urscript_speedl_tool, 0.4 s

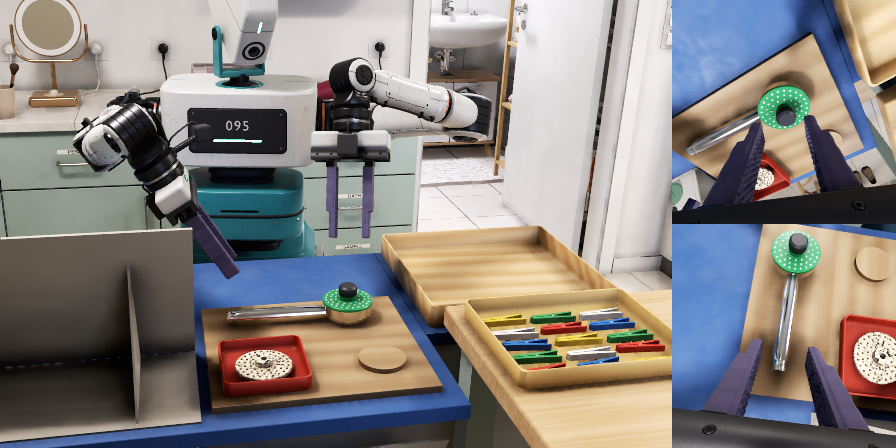R -160 509 1171, 52 85 11, 20 0 -98, 48. L 34 485 1256, 0 92 -38, 98 -7 -17, 44. Base. Camera 634, 1 35 94, 100 -2 0

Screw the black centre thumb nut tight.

speedl(in_tool([0.004, -0.001, -0.075, 0.00, 0.00, 0.00]), a=5) # right
rq_move(160) # right
speedl(in_tool([0.012, -0.003, -0.025, -0.04, -0.19, 0.00]), a=5) # left
rq_move(168) # left
set_base([0.000, 0.000, 0.000])
